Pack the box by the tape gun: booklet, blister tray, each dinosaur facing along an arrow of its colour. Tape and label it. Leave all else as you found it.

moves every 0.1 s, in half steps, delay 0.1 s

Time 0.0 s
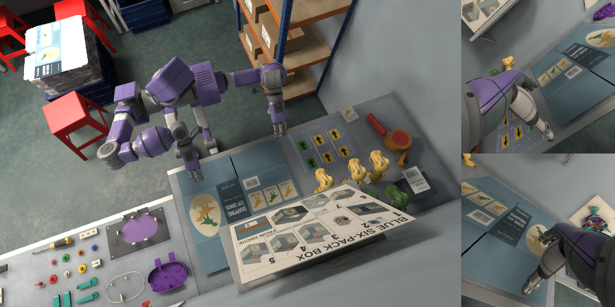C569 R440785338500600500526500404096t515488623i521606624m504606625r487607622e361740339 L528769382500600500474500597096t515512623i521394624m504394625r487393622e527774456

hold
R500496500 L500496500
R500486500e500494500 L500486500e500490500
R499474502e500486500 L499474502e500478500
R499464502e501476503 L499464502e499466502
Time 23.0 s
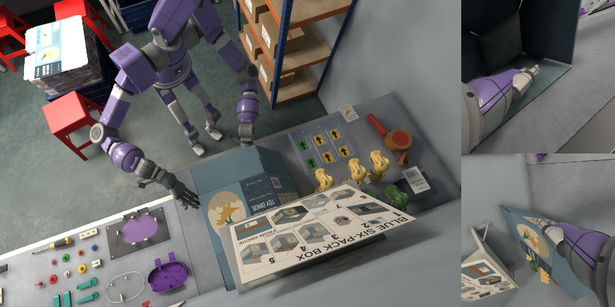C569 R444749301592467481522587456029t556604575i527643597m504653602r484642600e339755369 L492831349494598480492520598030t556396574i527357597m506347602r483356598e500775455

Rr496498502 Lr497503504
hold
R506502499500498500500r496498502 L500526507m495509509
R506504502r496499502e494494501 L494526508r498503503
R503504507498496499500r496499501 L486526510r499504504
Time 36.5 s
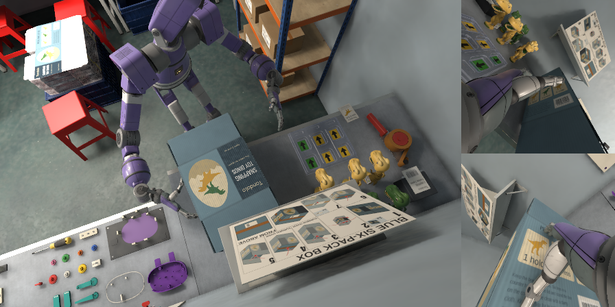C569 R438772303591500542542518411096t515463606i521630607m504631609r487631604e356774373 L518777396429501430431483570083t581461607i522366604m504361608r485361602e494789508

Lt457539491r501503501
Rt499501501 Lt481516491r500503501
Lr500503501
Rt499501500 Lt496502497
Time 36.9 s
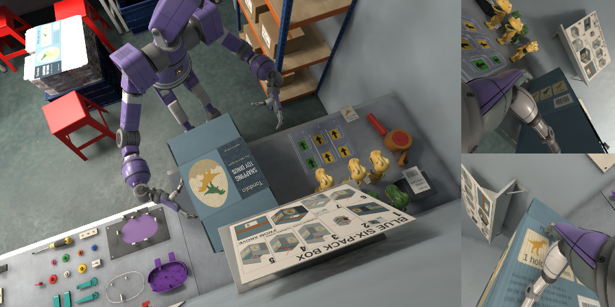C569 R438772303591500543542518411096t515463606i521630607m504631609r487631604e356774373 L518777396429501430431483570096t518534610i521370607m504370608r487367604e494789508

R502500501t500501500 Lt499501499 B501500499
R502500504 B502501497
R504502505500498500500 Lt500500499 B503501496
R507500504 Lt500500499 B504502494
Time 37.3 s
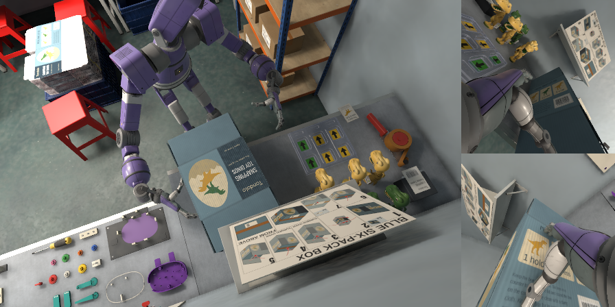C569 R438772303591500542541518411096t515464606i521630607m504631609r487631604e356774373 L518777395428501430431483571096t515536607i521370607m504370608r487370605e495789507

R508500506500498500500 B505503493
R509500508500496500500 B506504491
R509500511500496500500 B507504489
R511500512500496500500 B508504488
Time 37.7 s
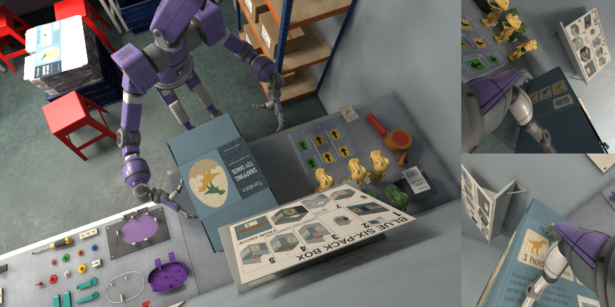C569 R438772303591500542542518411096t515464606i521630607m504631609r487631604e357774374 L518777392427501432433483572096t515536606i521370607m504370608r487370605e498789504

R513500513500494500500t500499500 B509505487
R513500513500494500500 B510506485
R516500513500494500500t501499500 B511506484
R516502516500494500500 B512506483
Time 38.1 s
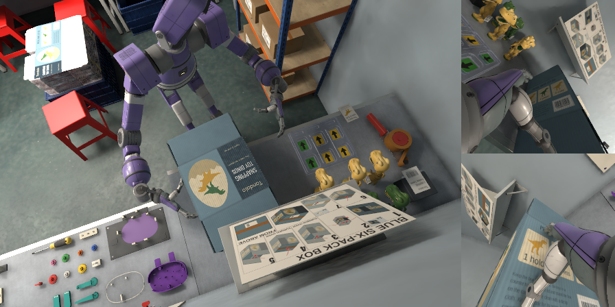C569 R438772303591500542542517411096t515464606i521630607m504631609r487631604e358775374 L519777386424501435436483575096t515536606i521370607m504370608r487370605e503789499

R516502516500492500500 B513506482
R518500517500492500500 B513507482
R518498519500492500500t499501500 B513507481
R518500519500492500500 B514507480
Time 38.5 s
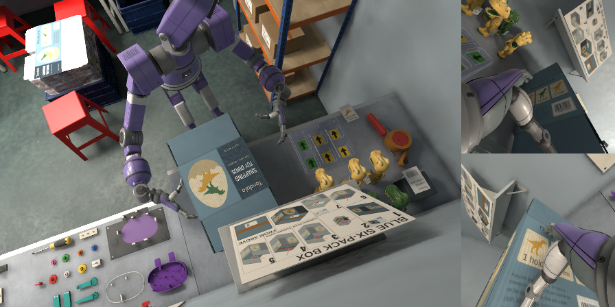C569 R438772303591500542542517411096t516463606i521630607m504631609r487631604e359775374 L520777378421501439440483578096t515536606i521370607m504370608r487370605e510789491

R517500518500492500500 B514507479
R518500519500492500500 B515508478
R520500521500492500500 B515508479
R520500521500492500500 B515508479
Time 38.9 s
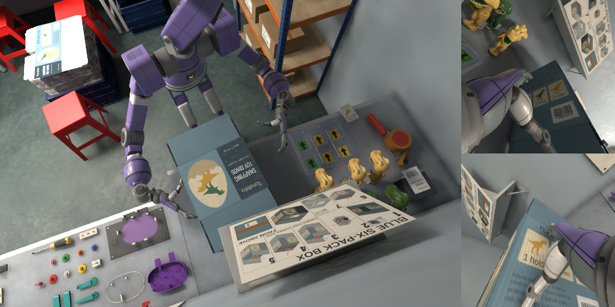C569 R437772303591500542542517411096t515464606i521630607m504631609r487631604e361776375 L520777368417501444445483582096t515536606i521370607m504370608r487370605e518789482

R518500519500492500500 B515508478
R518500519500492500500t501500500 B514508478
R518500519500492500500 B514508479
R518500519500492500500 B514508480
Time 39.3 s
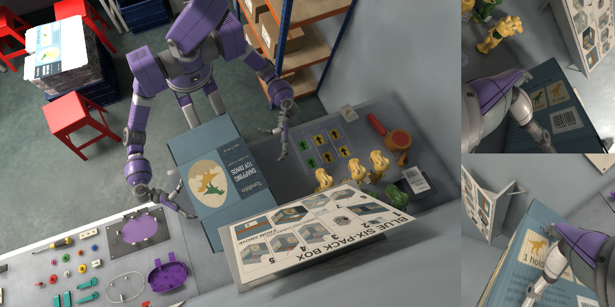C569 R437772303591500542541518411096t515464606i521630607m504631609r487631604e362777376 L520777358413501450451482585096t515536606i521370607m504370608r487370605e525789472

R518500517500492500500 B514507481
R518500517500492500500t500500501e498498499 B513507481
R515500517500492500500 B513507481
R515500517499494502500 B512506482
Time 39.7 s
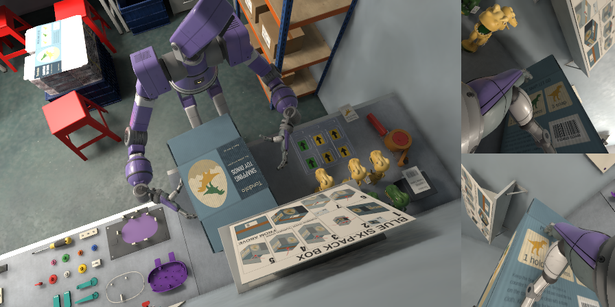C569 R438772303591500542542517411096t515463606i521630607m504631609r487631604e364777376 L520777349411501455456482588096t515536606i521370607m504370608r487370605e531789462

R514500514500494500500 B511506484
R513502513500494500500t500501500 B510506485
R513500513500494500500 B510505486
R511500512500496500500 B509504487
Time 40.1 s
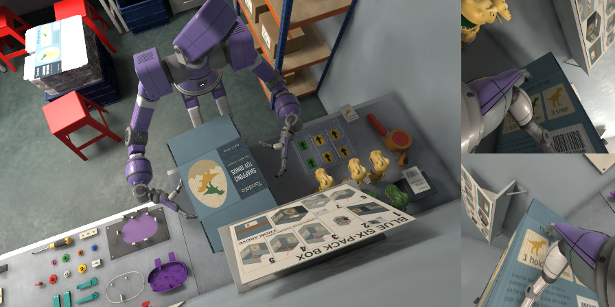C569 R437772303591500542541517411096t515463606i521630607m504631609r487631604e364777376 L518777341408501460460483590096t515536606i521370607m504370608r487370605e536789454

R511500509500496500500 B508504489
R508500510500496500500 B507504490
R507500507 B506503492
R506500506500498500500 B504503493
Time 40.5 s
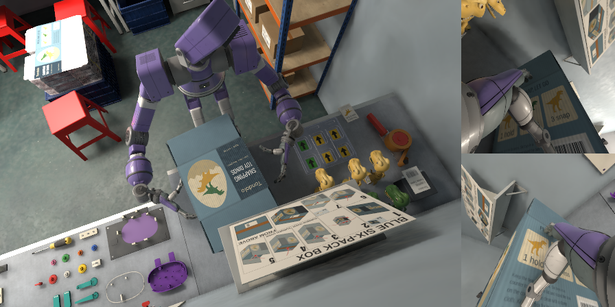C569 R437772302591500542541517411096t515464606i521630607m504631609r487631604e365778376 L517777335407501463464483591096t515536606i521370607m504370608r487370605e539789448

R504500505 B503502495
B502501497
R502500501 B501500498
R502500501
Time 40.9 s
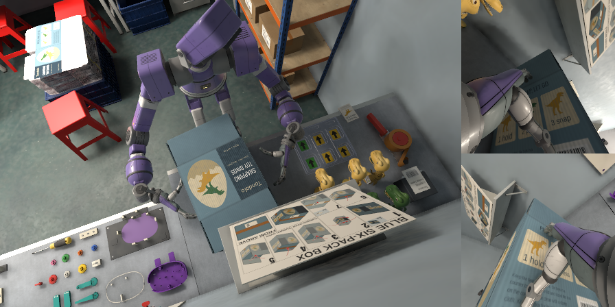C569 R437772302591500541541517410096t515464606i521630607m504631609r487631604e365778376 L517777333406501465465483592096t515536606i521370607m504370608r487370605e540789445

Rt500499500
hold
R500500500
Rt499500500
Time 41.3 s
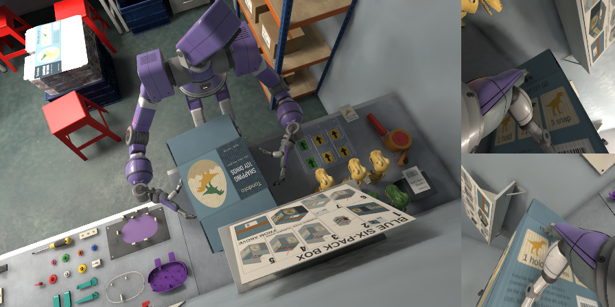C569 R437772303591500541541517410096t515463606i521630607m504631609r487631604e365778377 L517777333406501465465483592096t515536606i521370607m504370608r487370605e540789445

Rt498500500
hold
Rt499501500
Rt501501500
Rt500501500
R502500501t501501500 L501498506501494498500
R503500502 L502496516501488498500
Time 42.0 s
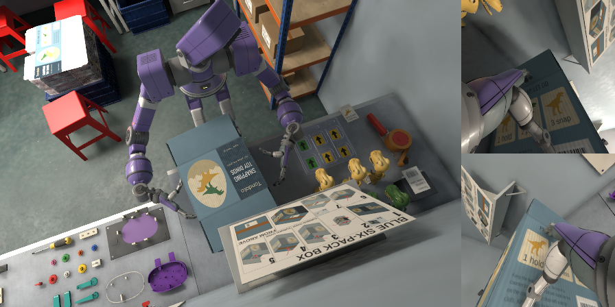C569 R437772303591500541541517410096t514464606i521630607m504631609r487631604e365778377 L517777333407501464465482592096t515536606i521370607m504370608r487370605e540789445

R507500504 L504496527503484499500
R510500507t501500501 L510498536503482499500
R513500506 L511500534501486498500
R513500506500498500500 L507504526497496501500
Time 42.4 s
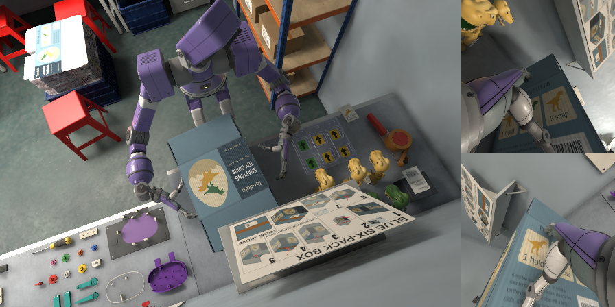C569 R438772304591500541541517410096t515464606i521630607m504631609r487631604e365779377 L518776339412503453453481586096t515536606i521370607m504370608r487370605e541788454

R509502504t501500500 L502508516496504502500
R507502504 L495508504498508503500
R505500503m499499500 L494504498499508502500
hold
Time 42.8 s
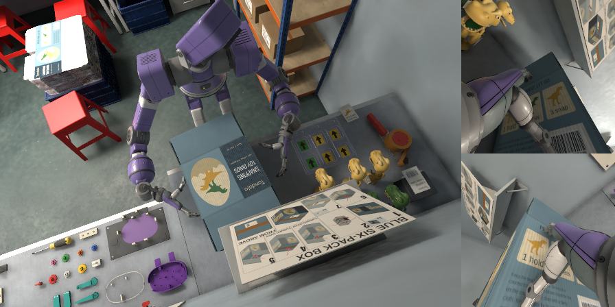C569 R440772305591500542541517411096t515463606i521630607m505632608r487631604e366779377 L518777342411501455456482588096t515536606i521370607m504370608r487370605e539789458

L498500499
hold
Rm500498500
R500504500 L498502499
R500510500 L492506497
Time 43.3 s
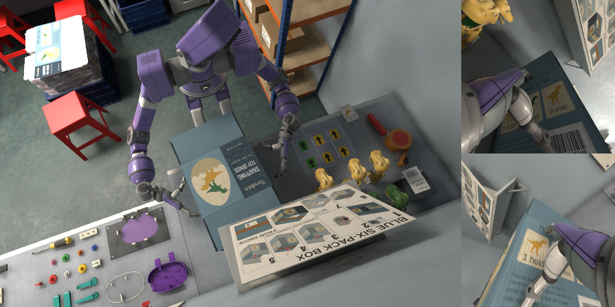C569 R440772305591500542541517411096t515463606i521630607m504631608r487631604e366779377 L518777341410501456457483588096t515536606i521370607m504370608r487370605e539789457

R499518502m500499501 L486510493
R499524502 L479514488499500502500
R498530499 L476516486
R498532499m499500501 L473516487
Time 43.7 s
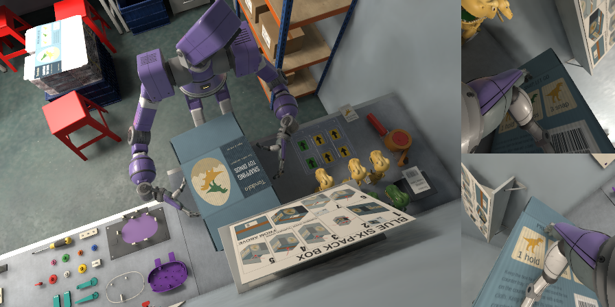C569 R440776305591500542541517411096t515463606i521630607m504630608r487631604e367780378 L515779340410500456457483589096t515536606i521370607m504370608r487370605e537790456

R500530500500502500500 L474516488
R501526503 L478514490
R502518504 L481510492
R505510503 L486506493
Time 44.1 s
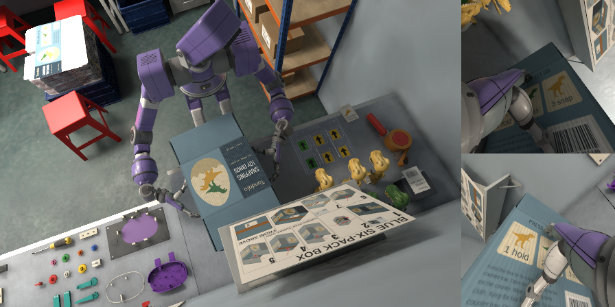C569 R440782305591500541540517410096t516463606i521630607m503630609r487631604e368782379 L509783337410500456457483589096t515536606i521370607m504370608r487370605e534792453

R508506503t499500501m501500500 L490504493
R509502504 L492502494
R511500505 L491502496
R513500506t498501501 L488500497
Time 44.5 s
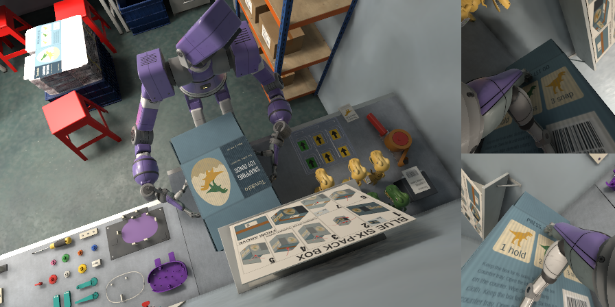C569 R440784305591500541540517410096t516463606i521630607m504630608r487631604e369783380 L507784336410500456456483588096t516537605i521370607m504369607r487370605e533793452

Rt497501500 Lt499499502
R513502506
Rt498501501m500500501 Lm500502502
Lt499499502
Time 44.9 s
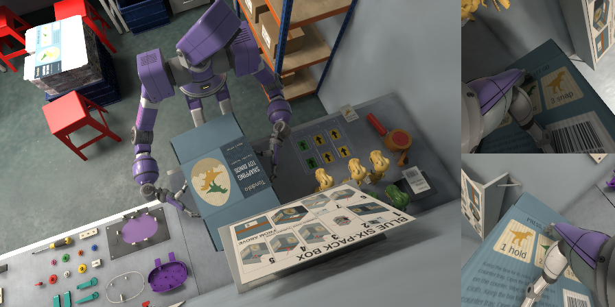C569 R441784305591500541540518410096t515463605i521630607m504631607r487631604e369783380 L507784336410500456457483588096t515537606i521370607m504368607r487370605e534793452

hold
Rt498502501m500499501
Lt498498501m500503503
R513498506m500498502 L488498497
R513492506t498502502 L488494497
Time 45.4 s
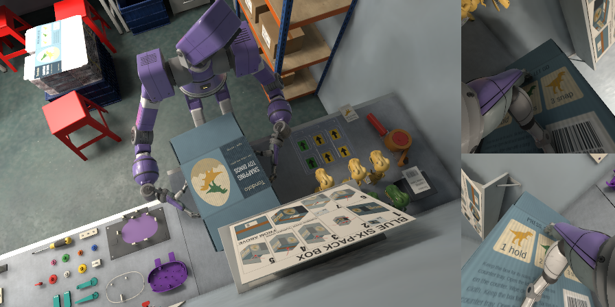C569 R441784305591500541540518410096t515463605i521630607m504632607r487631604e369783380 L507783336410500456457483589096t515537606i521370607m504368607r487370605e534793452

R513484506 L489484498
R513472506500498500500t500502503m501497503 L489472498t501498502m501504503
R514460507504500501500 L491460499505502503500m501505503
R516452508512500503500t503502503 L494452498511502505500t503498502
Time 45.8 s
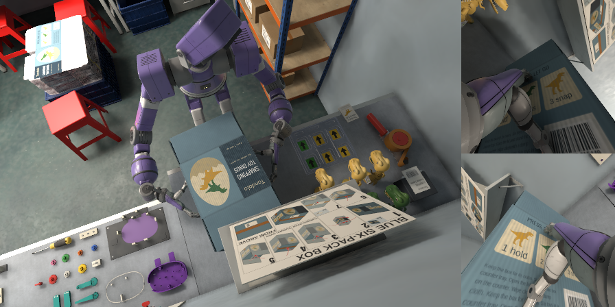C569 R441779305591500541540519410096t512463606i521630607m504632607r487631604e368782379 L507779336410500456457482588096t512536606i521370607m503368607r487370605e535792452

R519444511519500508500m501496503 L497444498518502509500t504498502m501506504
R524436511526500512500 L501434498526502515500m502506504
R528432512532502514500t503502502 L506430499530502516500t504498502
R530432513533502515500m501495503 L507432500534504518500m502507504
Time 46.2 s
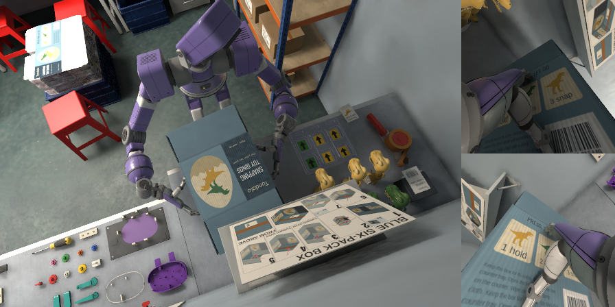C569 R443767306591501541538535414096t514463606i521630607m504632608r487631604e362776376 L510767336410501457459465584096t514537606i521370607m504368607r487370605e543787449

R530434516535502516500 L509434501535504519500
R531440518538502516500t502503503e484446466 L511438502537504517500
R534442521538502516500m500495503e494448465 L514440504537504517500m501507505
R536446522539502517500m500494503 L516446506538504518500t502497503m501508505
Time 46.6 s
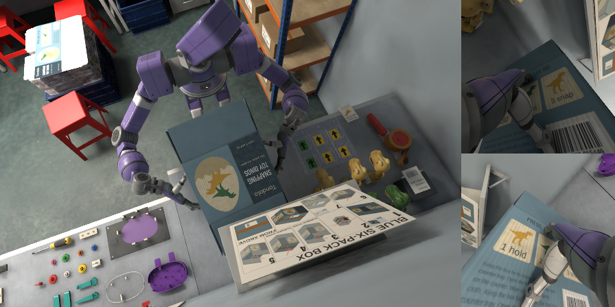C569 R447754307592501539530562427096t515463606i521630607m504632608r487631604e357764369 L515754336409501458466439571096t515537605i521370607m504368607r487370605e553778441

R538458523539504517500 L517458507540506519500
R539468524544504517500 L519466508543506519500
R540476527545504518500 L519476508544506520500
R540486527545502518500 L519486508544504520500m500509505
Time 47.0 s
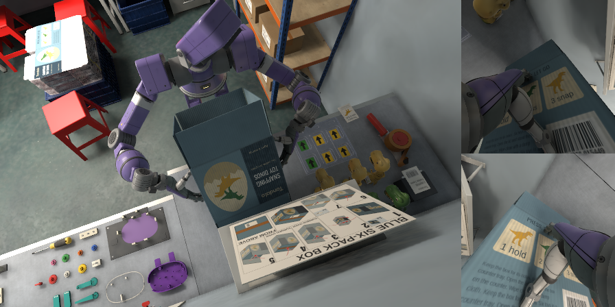C569 R453746311593501536519584450096t516463606i521630607m504631607r487631604e359755362 L521746338408502461478416549096t516537606i521370607m505368608r487370605e560766434

R540496527548502518500m500493504 L519494508546504521500
R539504528547502517500t500504503 L518502509544506520500t500497503
R537512527542502516500 L516510508543506519500m500510505
R537520527542502516500t499504503 L516518508541504518500
